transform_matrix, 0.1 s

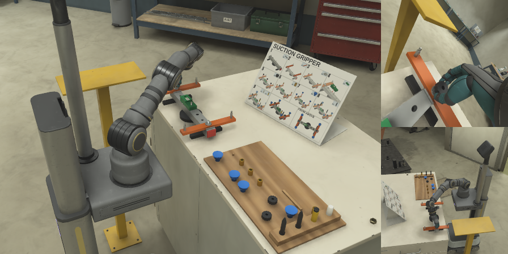R 427 449 985, 0 0 -100, -31 95 0, 24, tips 13 21 104, 20 57 105, 5 58 105. Base. Camera -215 -1050 1885, 35 74 -57, 90 -43 1
matrix: -0.951 -0.309 -0.004 0.427 -0.309 0.951 0.000 0.449 0.003 0.001 -1.000 0.985; gripper: 0.024; thumb: 0.013 0.021 0.104; index: 0.020 0.057 0.105; middle: 0.005 0.058 0.105
base: 0.000 0.000 0.000

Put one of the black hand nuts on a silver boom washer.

matrix: -0.980 -0.199 -0.004 0.426 -0.199 0.980 -0.001 0.449 0.004 0.000 -1.000 0.986; gripper: 0.009; thumb: 0.015 0.037 0.100; index: 0.018 0.047 0.103; middle: 0.005 0.052 0.102
